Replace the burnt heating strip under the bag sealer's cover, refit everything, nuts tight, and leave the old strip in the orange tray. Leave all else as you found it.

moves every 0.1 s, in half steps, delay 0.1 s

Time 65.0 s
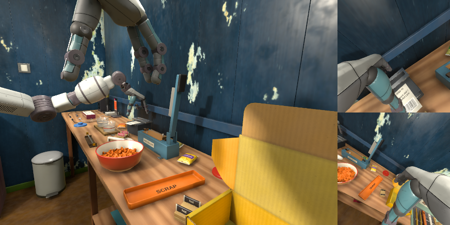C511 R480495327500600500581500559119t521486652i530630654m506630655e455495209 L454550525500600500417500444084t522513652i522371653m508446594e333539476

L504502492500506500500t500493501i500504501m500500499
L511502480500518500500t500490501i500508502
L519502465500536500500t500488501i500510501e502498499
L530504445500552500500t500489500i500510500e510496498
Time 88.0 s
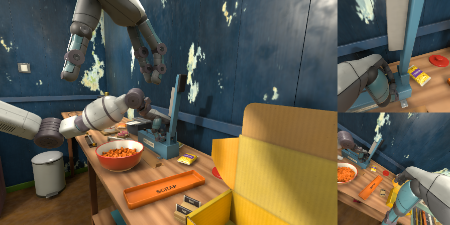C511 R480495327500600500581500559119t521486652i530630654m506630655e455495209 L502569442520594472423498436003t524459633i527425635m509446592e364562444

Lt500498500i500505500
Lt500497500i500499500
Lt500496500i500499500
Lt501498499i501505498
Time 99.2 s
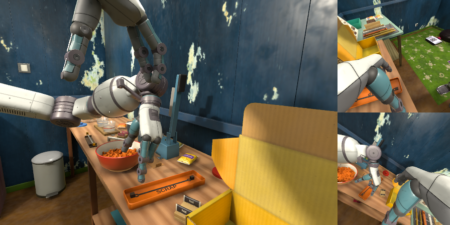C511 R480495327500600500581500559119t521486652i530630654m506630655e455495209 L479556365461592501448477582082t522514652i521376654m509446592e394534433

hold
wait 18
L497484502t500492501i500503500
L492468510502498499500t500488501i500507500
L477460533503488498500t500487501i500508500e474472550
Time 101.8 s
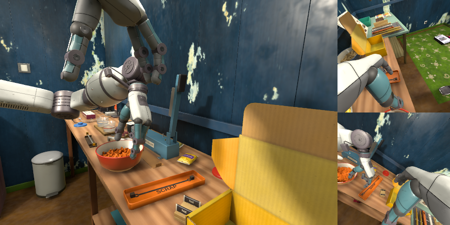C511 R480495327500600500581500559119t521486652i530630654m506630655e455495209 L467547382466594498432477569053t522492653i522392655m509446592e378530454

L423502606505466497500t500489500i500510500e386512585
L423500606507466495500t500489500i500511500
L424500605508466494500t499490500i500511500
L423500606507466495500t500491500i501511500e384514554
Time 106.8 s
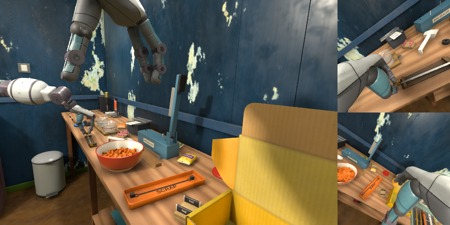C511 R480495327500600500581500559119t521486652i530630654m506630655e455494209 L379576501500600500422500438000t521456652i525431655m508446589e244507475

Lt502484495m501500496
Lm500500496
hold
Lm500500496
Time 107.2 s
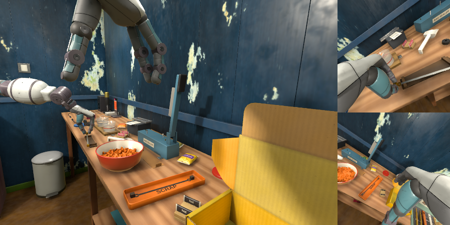C511 R480495327500600500581500559119t521486652i530630654m506630655e455494209 L379576501500600500422500438000t521456652i526431655m509446584e244507475

hold
Lt504484494m500499497
L500494500
L500486500
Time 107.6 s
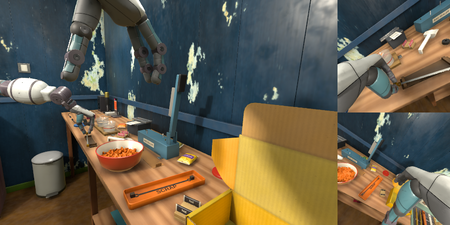C511 R480495327500600500581500559119t521486652i530630654m506630655e455494209 L379576501500600500422500438000t521456652i526431655m509445580e244507475

L500478500t503484495m500499499
L500474500
L500472500
L500474500
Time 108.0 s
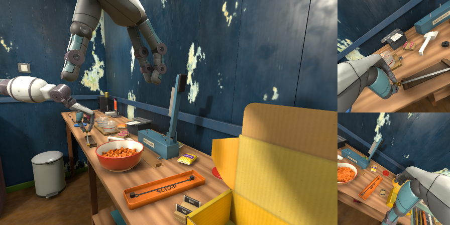C511 R480495327500600500581500559119t521486652i530630654m506630655e455494209 L379571501500600500422500438000t522456652i526431655m509444579e244505475

L501484502
hold
hold
hold
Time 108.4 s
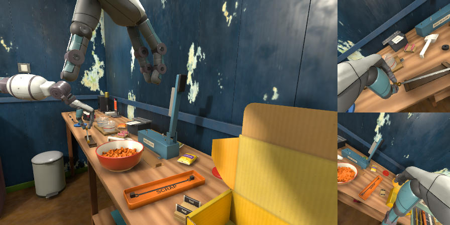C511 R480495327500600500581500559119t521486652i530630654m506630655e455494209 L379568501500600500422500438000t522456652i526431655m509444579e244505475

L500486500
L500470500
L502446499
L509432499499498498500
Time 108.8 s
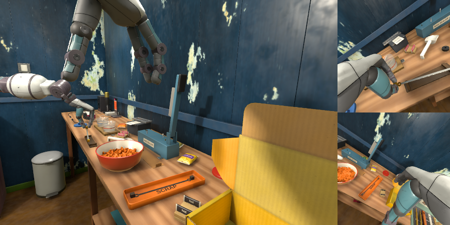C511 R480495327500600500581500559119t521486652i530630654m506630655e455494209 L379564501500600500422500438000t522456652i526431655m509444579e244504475

L540432494
L572448488499498498500t504484495
L599474484498496501500
L609492482498494501500
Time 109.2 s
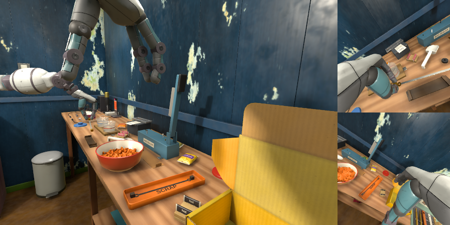C511 R480495327500600500581500559119t521486652i530630654m506630655e455494209 L389552499501600499423500436000t522456652i526431655m509444579e257514480

L613500479499494498500e625568525
L613500479500494497500e625556517
L611498481500494497500e626546512
L611500481500494500500
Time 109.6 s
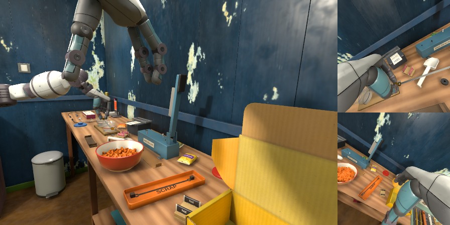C511 R480495327500600500581500559119t521486652i530630654m506630655e455494209 L413551495502600498426500433000t522456652i526431655m509444579e284527484

L612502482500494500500
L611502481500496497500
L609502482500496497500
L609500482500494497500e612510485
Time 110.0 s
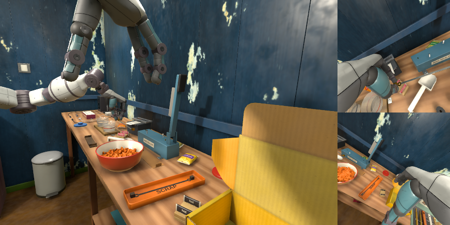C511 R480495327500600500581500559119t521486652i530630654m506630655e455494209 L436551491502600497428500430000t522456652i526431655m509444579e310533483

L611500481500494497500e609504482
L608502480500494497500e607502478
L601506483
L588510487500496497500t505483495
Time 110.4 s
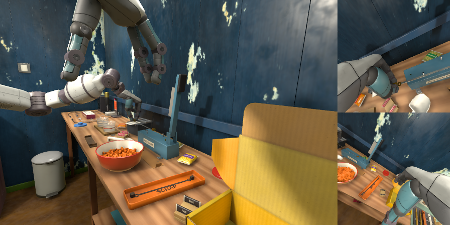C511 R480495327500600500581500559119t521486652i530630654m506630655e455494209 L460551487503600496432499427000t522456652i526431655m509444579e333533478

L557522491
L525534497500498497500
L503532500
L500520500
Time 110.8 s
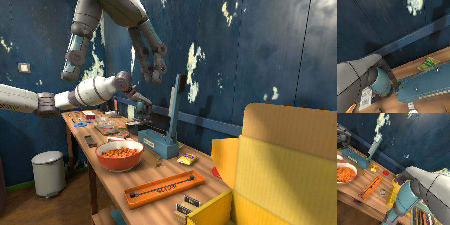C511 R480495327500600500581500559119t521486652i530630654m506630655e455494209 L470556486504600496433500426000t524456653i526430655m509444579e340536475

L500508500
L500506500
hold
hold
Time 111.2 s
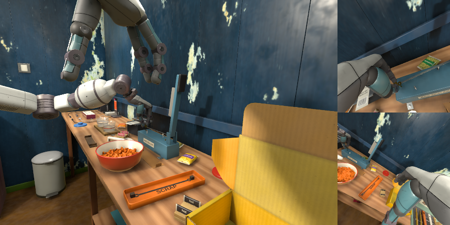C511 R480495327500600500581500559119t521486652i530630654m506630655e455494209 L470558486505600496433500426000t524456653i526430655m509444579e339536475

L498500501500504500500
L500502500500506500500
L500504500500508500500
L500504500500508500500
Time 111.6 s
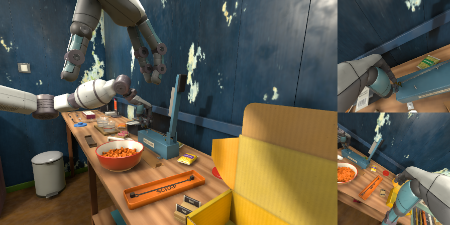C511 R480495327500600500581500559119t521486652i530630654m506630655e455494209 L470559486504600496431500428000t524456653i526430655m509444579e339537475

L497502500500508500500
L497502500500508500500
L500502500501508502500
L500502500500508500500t502484494
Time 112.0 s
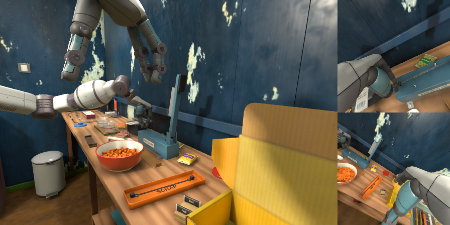C511 R480495327500600500581500559119t521486652i530630654m506630655e455494209 L470559485504600496426500432000t524456653i526430655m509444579e338537476

hold
hold
L500500500
hold
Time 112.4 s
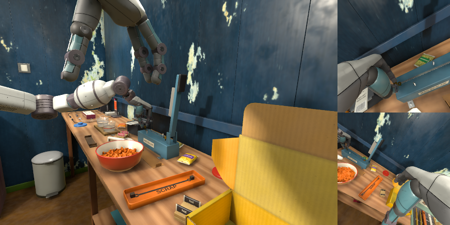C511 R480495327500600500581500559119t521486652i530630654m506630655e455494209 L470559485504600496424500435000t523456652i526430655m509444579e337537476

hold
L500500500501498502500
L502502499504496502500
L502506499
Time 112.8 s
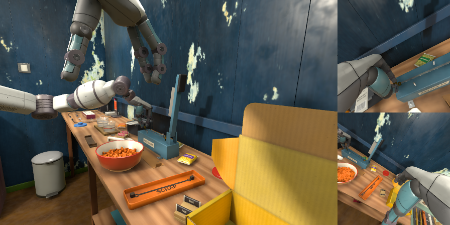C511 R480495327500600500581500559119t521486652i530630654m506630655e455494209 L470560485503600497425500433000t523456652i526430655m509444579e338537475

L500510500501498502500
L498512501e498498501
L500510500
L500506500
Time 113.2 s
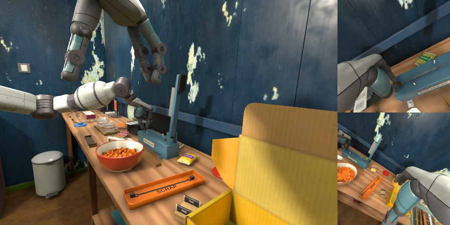C511 R480495327500600500581500559119t521486652i530630654m506630655e455494209 L470562486502600498426500433000t523456652i526430655m509444579e338537475

hold
hold
hold
Lt501492498i500509497
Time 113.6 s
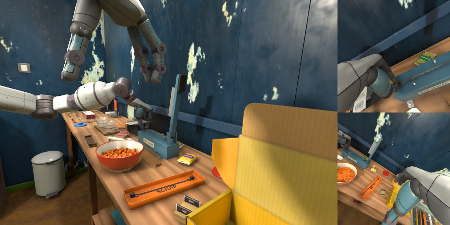C511 R480495327500600500581500559119t521486652i530630654m506630655e455494209 L470562486502600498426500433000t523456652i526430655m509444579e338537475

Lt500501500i500501500
Li500499500
hold
Lt501500500i501499500
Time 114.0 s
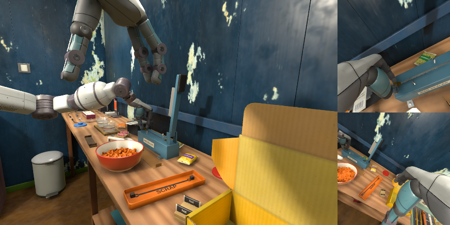C511 R480495327500600500581500559119t521486652i530630654m506630655e455494209 L470562485502600498426500433001t523458653i525428655m509444579e338537475

Lt500501500i500499500
Lt501504500i500497500
Li499496499
Lt500502500i499496499m500501503
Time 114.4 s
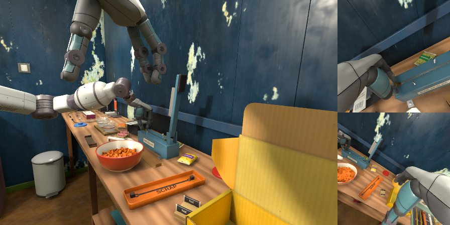C511 R480495327500600500581500559119t521486652i530630654m506630655e455494209 L470562485502600498426500433006t523461653i525426655m509444579e338537475

Lt499501500i499497500m500501508
Lt498500500i499498500m500502509
Lm500502506
L500494500t499500501m500501504
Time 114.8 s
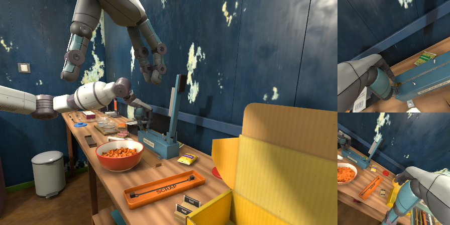C511 R480495327500600500581500559119t521486652i530630654m506630655e455494209 L470562485502600498426500433007t522462653i524422655m509447588e338537475

L500482500m500500503
L500464500
L500450500m500499502
L500450500m500499502
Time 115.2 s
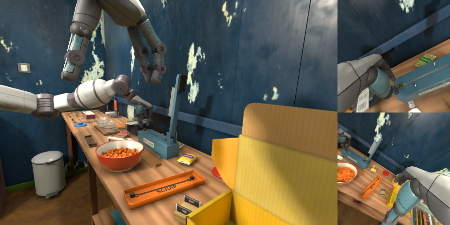C511 R480495327500600500581500559119t521486652i530630654m506630655e455494209 L470556485502600498426500433007t522462653i524422655m509447591e339534476

L500460500
L500476500
hold
hold
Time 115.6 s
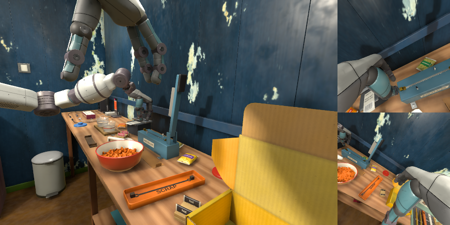C511 R480495327500600500581500559119t521486652i530630654m506630655e455494209 L470550485502600498426500433007t522462653i524422655m509446593e340532476

hold
Lt500502500i499497501m500500501
Lt499512502i500486503m499498514
Lt499530503i501469503m498487539
Lt500543499i505462500m497455555
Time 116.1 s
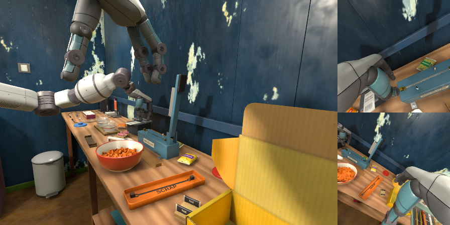C511 R480495327500600500581500559119t521486652i530630654m506630655e455494209 L470550485502600498426500433030t521475656i524405658m508444612e340532476

Lt501536496i506465495m501431543
Lt501523495i508479495m502442519
Lm503468502
Li504494498m501488499
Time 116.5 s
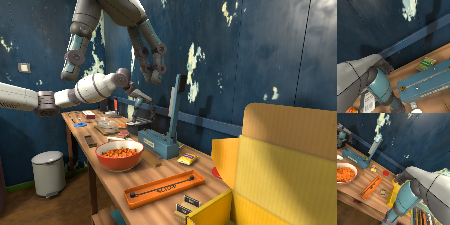C511 R480495327500600500581500559119t521486652i530630654m506630655e455494209 L470550485502600498426500433117t522512652i532376655m508374655e340532476

Lt500502500
hold
L500500497500504500500t500491502i500499499m500503500
L501500487500514500500t500487501i500502499m500507500
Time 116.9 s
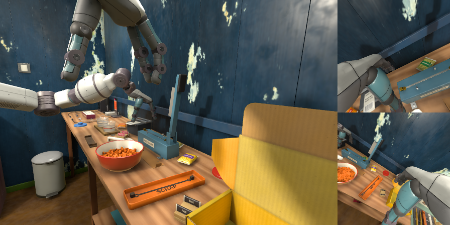C511 R480495327500600500581500559119t521486652i530630654m506630655e455494209 L470550485502600498425500434118t522512652i533376656m509370654e340532476

L503500476502530499500t500489501i500505499m500510500e487496506
L504502461502548499500t500491500i500507499m500511500e483496507
L504504451502562499500t500491500i500508499m500510500
L505504445500568500500t500490500i501509500m500510500
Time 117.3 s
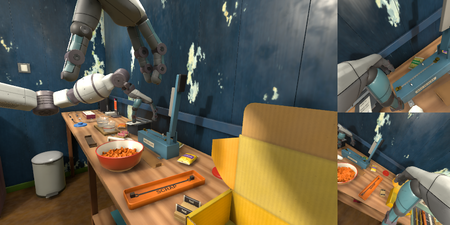C511 R480495327500600500581500559119t521486652i530630654m506630655e455494209 L471550478502600499408501461092t522497653i533385655m509384654e337532477

L505504445500570500500t500489500i501510500m500510500
L507504444500570500500t500489500i500510500m500511500
L506504442500570500500t500490500i500511500m500511500
L506504442499570498500t500490500i500511500m500511500
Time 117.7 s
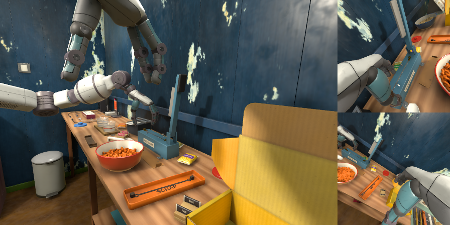C511 R480495327500600500581500559119t521486652i530630654m506630655e455494209 L472551466500600500401500511066t522484653i534398655m509397654e339532476

L507504444500570500500t500491500i500511500m500511500
L507506444500570500500t500492500i500510500m500511500e543496485
L505512445500570500500t500491500i500510500m500511500e546496482
L498532452500568500500t500491500i500511500m500511500
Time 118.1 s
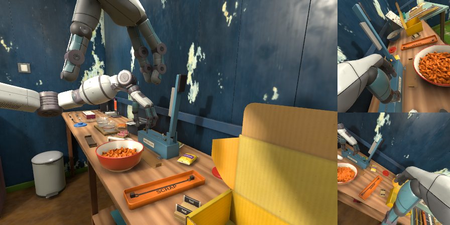C511 R480495327500600500581500559119t521486652i530630654m506630655e455494209 L473553454501600500419500558041t522473653i534412655m509412654e347532473

L494552460500562500500t500490500i500511500m500510500
L492572474498546501500t500490500i500511500m500510500
L491578487498530501500t500490500i500506500m500505500
L492564496500516503500t500497500i500504500m500505500
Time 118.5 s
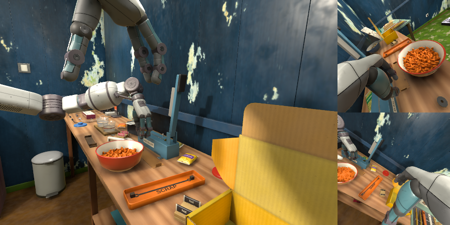C511 R480495327500600500581500559119t521486652i530630654m506630655e455494209 L471566448501600500444501583016t522461653i534425655m509424654e352538469

L496540498501506502500t500497500
L499518498500502500500t500496499i499504499m500502499
Lt500498500i500501500m500501500
hold
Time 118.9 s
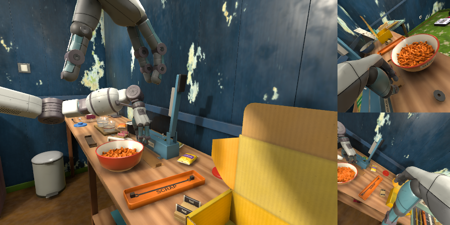C511 R480495327500600500581500559119t521486652i530630654m506630655e455494209 L470572448500600500447500585010t522457653i534427655m509426654e352540468

hold
L502512499
L502522499
L500528497e496506498
L500524500
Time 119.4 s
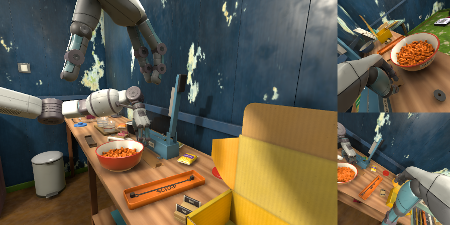C511 R480495327500600500581500559119t521486652i530630654m506630655e455494209 L471575448500600500447500585010t522458653i534427655m509427654e352541467

L500520500
L500516500
L500510500
hold
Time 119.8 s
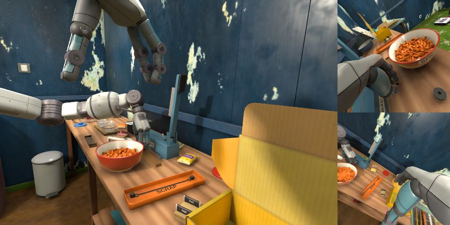C511 R480495327500600500581500559119t521486652i530630654m506630655e455494209 L471579448500600500446500584010t522458653i534427655m509427654e351543467

hold
hold
Lt500496500i500505500m500503500
Lt500495500i500506500m500505500
Lt500494500i500507500
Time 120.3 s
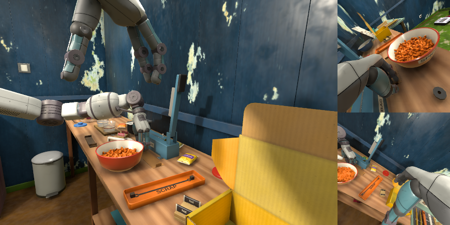C511 R480495327500600500581500559119t521486652i530630654m506630655e455494209 L471579448500600500446500584006t522456654i534429655m509428655e351543467

Lt500495500i500505500m500505500
Lt500499499i499502499m500502500
Lt500493497i499504498m500502498
Lt501486495i498506497m500505497
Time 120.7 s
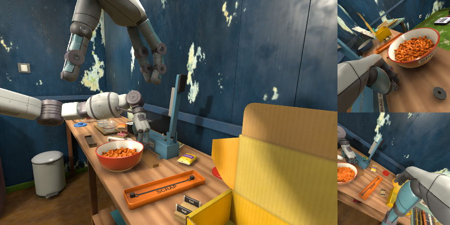C511 R480495327500600500581500559119t521486652i530630654m506630655e455494209 L471579448500600500446500584000t522453654i534434655m509432655e351543467

Lt502482493i498509496m500507496
Lt502483494i498508497
hold
L500494500
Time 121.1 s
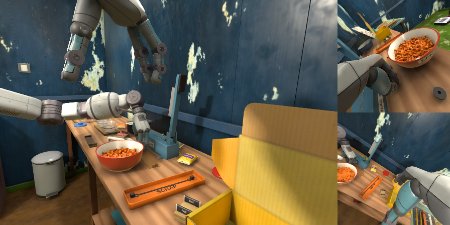C511 R480495327500600500581500559119t521486652i530630654m506630655e455494209 L471579448500600500446500584000t522451653i534434655m510432654e351543467

L500486497i498509497
L500478497
L502474499
L502474499
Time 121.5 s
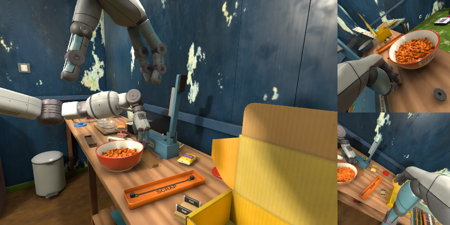C511 R480495327500600500581500559119t521486652i530630654m506630655e455494209 L471576448500600500447500585000t522451653i534435655m510432654e352541467

L502476499
L502482499
hold
hold
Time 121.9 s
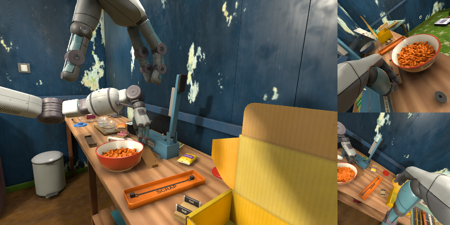C511 R480495327500600500581500559119t521486652i530630654m506630655e455494209 L471571447500600500446500584000t522451653i534435655m510432654e352540467

hold
L503494500500492500500
L506484501500484500500
L509472499500480500500
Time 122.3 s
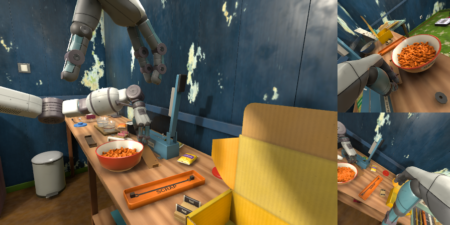C511 R480495327500600500581500559119t521486652i530630654m506630655e455494209 L471571447500600500443500582000t522451653i534435655m510432654e352540468

L513464494500482500500
L518452485500488500500
L523444474e526470499
L532442465e535466495
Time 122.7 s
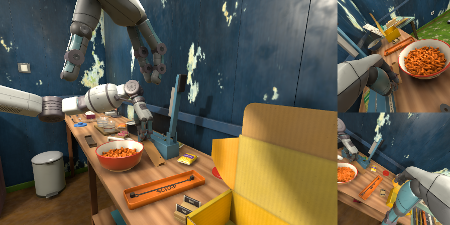C511 R480495327500600500581500559119t521486652i530630654m506630655e455494209 L475562445500600500435500576000t522451653i534435655m510432654e354536468

L534446461
L531454464
L525462470
L518472480
